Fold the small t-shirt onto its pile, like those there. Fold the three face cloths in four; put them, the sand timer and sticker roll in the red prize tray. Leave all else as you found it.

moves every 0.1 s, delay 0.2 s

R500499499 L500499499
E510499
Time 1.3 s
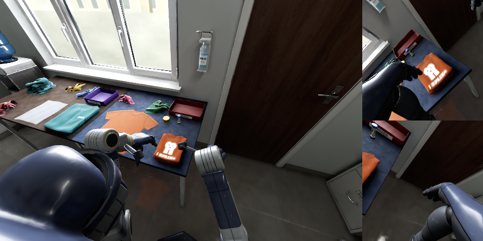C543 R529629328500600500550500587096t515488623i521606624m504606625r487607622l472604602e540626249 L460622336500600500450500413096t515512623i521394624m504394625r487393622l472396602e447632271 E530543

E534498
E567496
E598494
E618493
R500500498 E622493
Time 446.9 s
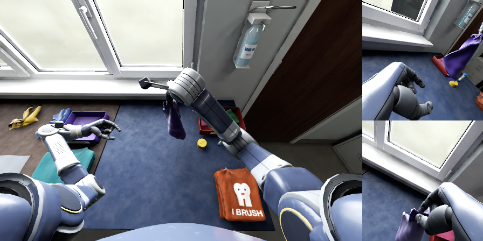C554 R486596349476597507499492600000t516540623i517556624m507545563r490543556l478542551e552605306 L419635334585546473470500405019t515477624i515429626m506457574r490460566l479461560e419622268 E500554

hold
hold
hold
hold
hold
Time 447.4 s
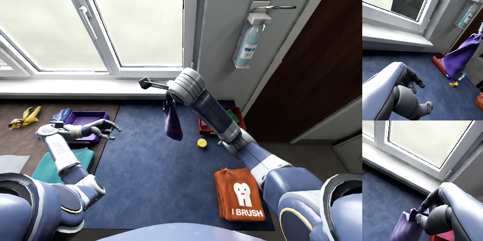C554 R486596349476597507499492600000t516540623i517556624m507545563r490543556l478542551e552605306 L419635334585546473470500405019t515477624i515429626m506457574r490460566l479461560e419622268 E500554

hold
hold
hold
hold
hold
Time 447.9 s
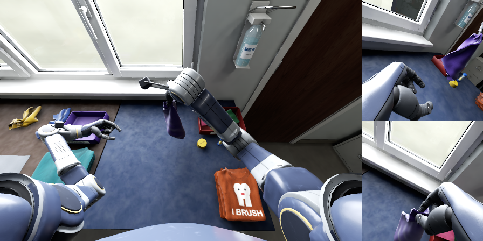C554 R486596349476597507499492600000t516540623i517556624m507545563r490543556l478542551e552605306 L419635334585546473470500405019t515477624i515429626m506457574r490460566l479461560e419622268 E500554

hold
hold
hold
hold
hold
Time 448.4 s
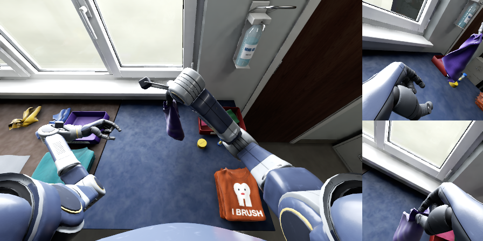C554 R486596349476597507499492600000t516540623i517556624m507545563r490543556l478542551e552605306 L419635334585546473470500405019t515477624i515429626m506457574r490460566l479461560e419622268 E500554

hold
hold
hold
hold
hold
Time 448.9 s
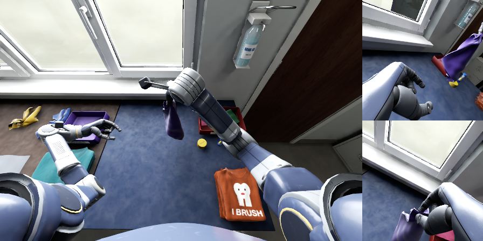C554 R486596349476597507499492600000t516540623i517556624m507545563r490543556l478542551e552605306 L419635334585546473470500405019t515477624i515429626m506457574r490460566l479461560e419622268 E500554

hold
hold
hold
hold
hold
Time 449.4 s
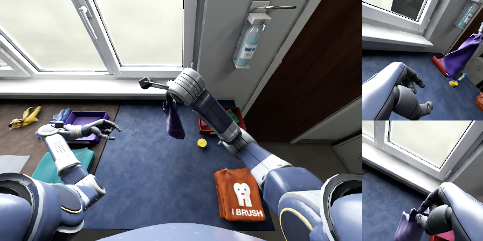C554 R486596349476597507499492600000t516540623i517556624m507545563r490543556l478542551e552605306 L419635334585546473470500405019t515477624i515429626m506457574r490460566l479461560e419622268 E500554

hold
hold
hold
hold
hold
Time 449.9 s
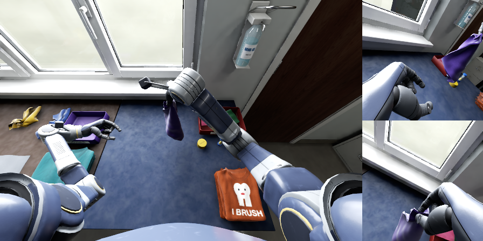C554 R486596349476597507499492600000t516540623i517556624m507545563r490543556l478542551e552605306 L419635334585546473470500405019t515477624i515429626m506457574r490460566l479461560e419622268 E500554

hold
hold
hold
hold
hold
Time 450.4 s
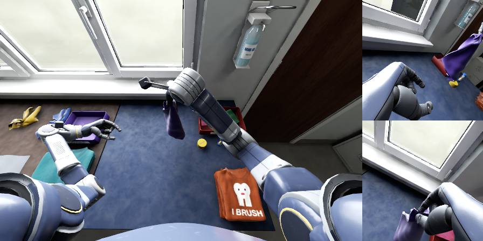C554 R486596349476597507499492600000t516540623i517556624m507545563r490543556l478542551e552605306 L419635334585546473470500405019t515477624i515429626m506457574r490460566l479461560e419622268 E500554

hold
hold
hold
hold
hold
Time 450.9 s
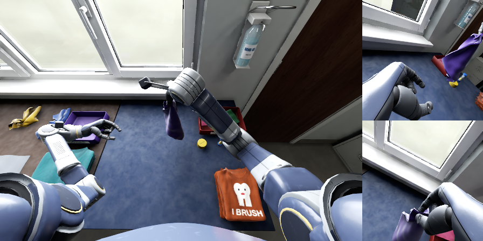C554 R486596349476597507499492600000t516540623i517556624m507545563r490543556l478542551e552605306 L419635334585546473470500405019t515477624i515429626m506457574r490460566l479461560e419622268 E500554

hold
hold
hold
hold
hold
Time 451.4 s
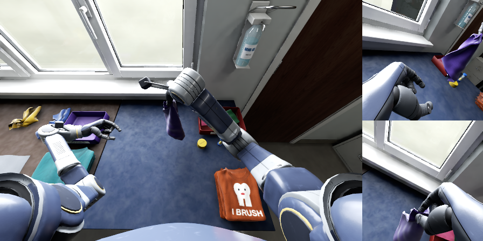C554 R486596349476597507499492600000t516540623i517556624m507545563r490543556l478542551e552605306 L419635334585546473470500405019t515477624i515429626m506457574r490460566l479461560e419622268 E500554

hold
hold
hold
hold
hold
